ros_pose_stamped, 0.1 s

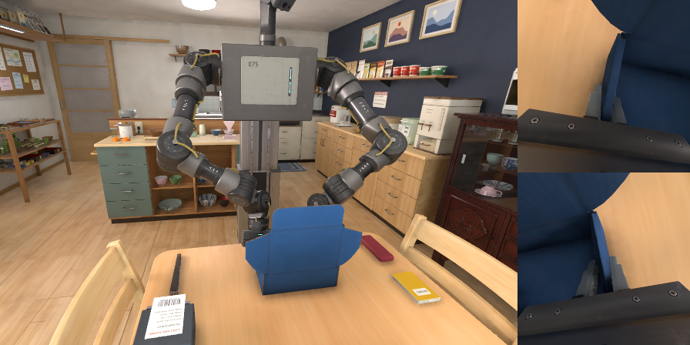R 470 -69 750, 48 3 -88, 3 -100 -1, 21. L 464 151 731, 48 3 -88, 4 -100 -1, 9. Base. Camera 1139 -186 1290, -94 14 -31, 14 99 2
right_pose: {position: {x: 0.4696, y: -0.0688, z: 0.7504}, orientation: {x: -0.969, y: -0.015, z: -0.246, w: 0.010}}
right_gripper: {position: 0.0206}
left_pose: {position: {x: 0.4645, y: 0.1505, z: 0.7314}, orientation: {x: -0.969, y: -0.019, z: -0.248, w: 0.008}}
left_gripper: {position: 0.0093}
base: {forward: 0.0000, left: 0.0000, turn_left: 0.000}

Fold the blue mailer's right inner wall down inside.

right_pose: {position: {x: 0.4769, y: -0.0768, z: 0.7412}, orientation: {x: -0.966, y: -0.016, z: -0.258, w: 0.007}}
right_gripper: {position: 0.0125}
left_pose: {position: {x: 0.4660, y: 0.1477, z: 0.7286}, orientation: {x: -0.965, y: -0.017, z: -0.261, w: 0.006}}
left_gripper: {position: 0.0000}
